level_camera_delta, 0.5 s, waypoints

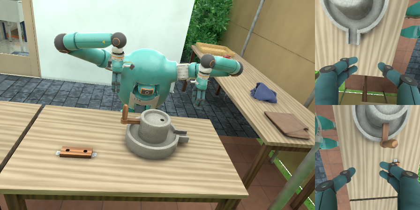R -126 506 972, 3 100 -3, 10 -3 -99, 55, tips 0 -37 145, 12 36 146, -12 35 147. L 307 540 1006, 1 100 0, -15 0 99, 46, tips 0 33 145, 12 -30 146, -12 -31 147. Base. Camera 778, 9 51 86, 99 -17 0

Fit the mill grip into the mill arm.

R498500502501500500500t500500500i500500500m500500500 L500500500500500500499t500500500i500500500m500500500 B500500500
